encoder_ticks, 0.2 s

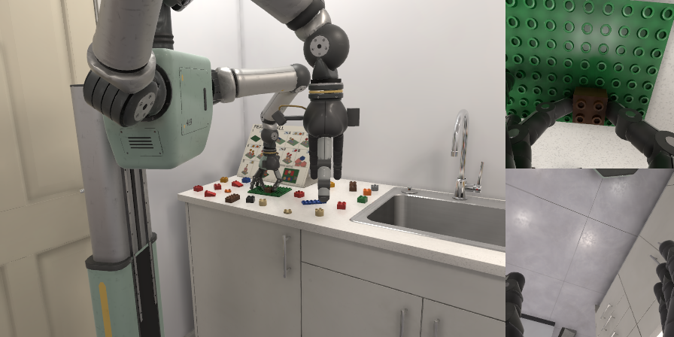R joints -33 144 40 120 -59 32 74, 463 -231 293, 0 0 -100, 0 100 0, 126, tips 0 -75 145, 23 74 147, 0 74 147, -23 74 147. L joints 98 34 117 100 55 2 -62, 205 658 28, -3 2 -100, 94 -34 -4, 29, tips 0 24 144, 23 -78 145, 0 -23 147, -23 -78 145. Torso joints 860. Base. Camera 476 -904 468, -21 95 -22, 98 21 -3
1671,3692,2502,3416,1377,2415,2885,126,0,-75,145,23,74,147,0,74,147,-23,74,147,3165,2429,3384,3187,2678,2069,1341,29,0,24,144,23,-78,145,0,-23,147,-23,-78,145,860,0,0,2048

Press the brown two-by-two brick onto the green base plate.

1671,3692,2502,3416,1377,2415,2885,126,0,-75,145,23,74,147,0,74,147,-23,74,147,3171,2427,3374,3193,2683,2072,1337,32,0,27,144,23,-79,145,0,-25,146,-23,-79,145,860,0,0,2048
